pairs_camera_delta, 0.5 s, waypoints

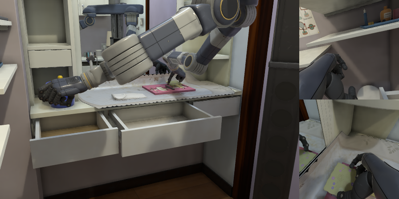R 167 -118 1724, -23 73 65, 91 -7 40, 46, tips 18 4 125, 16 86 119, 6 45 63, -10 43 56, -22 42 51. L -332 15 891, -57 74 36, 71 22 67, 30, tips 16 -16 107, 16 -77 108, 6 -44 74, -10 -40 66, -21 -39 60. Base. Camera 1143, 0 -96 -27

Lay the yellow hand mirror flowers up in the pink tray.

R: position x=+4 y=+2 z=-10 rotation rx=-0.1 ry=+0.1 rz=-0.2 grip=-15 thumb thumb_x=+1 thumb_y=+44 thumb_z=-9 index index_x=+3 index_y=-35 index_z=-11 middle middle_x=+0 middle_y=+0 middle_z=+0 ring ring_x=+0 ring_y=+0 ring_z=+0 little little_x=+1 little_y=+0 little_z=+0 | L: position x=-1 y=+0 z=+0 rotation rx=-0.1 ry=+0.1 rz=-0.5 grip=+1 thumb thumb_x=+0 thumb_y=-1 thumb_z=+0 index index_x=+0 index_y=+0 index_z=+0 middle middle_x=+0 middle_y=+0 middle_z=+0 ring ring_x=+0 ring_y=+0 ring_z=-1 little little_x=+0 little_y=+0 little_z=+0 | base forward=+0 left=+0 turn_left=+0.0
